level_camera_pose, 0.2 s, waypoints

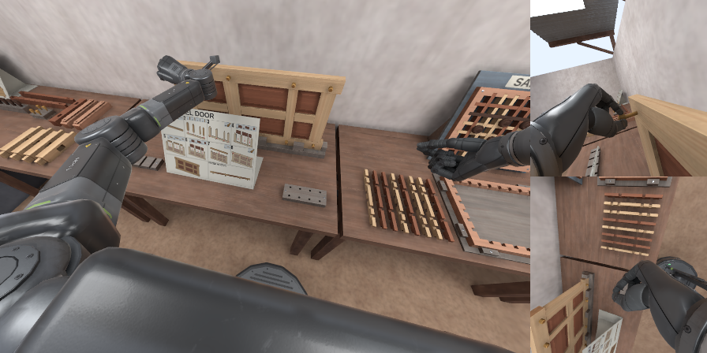R 389 314 308, -56 40 73, 48 87 -11, 0, tips 15 43 123, 17 54 125, 6 44 68, -10 42 60, -22 40 55. L -352 328 701, -50 61 62, 69 71 -14, 2, tips 16 -35 125, 16 -59 126, 6 -45 62, -10 -43 56, -22 -42 51. Base. Head 13 55. Camera 673, 0 82 57, 100 0 0
R597579327444540573548587489000t500500500i500500500m500500500r500500500l500500500 L412582425450561562569571486002t500500500i500500500m500500500r500500500l500500500 B500500500 E500500

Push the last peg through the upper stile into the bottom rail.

Rt501503499i501498499r500500499 L413582428450561562569571486000t502483494i502517494m500500501
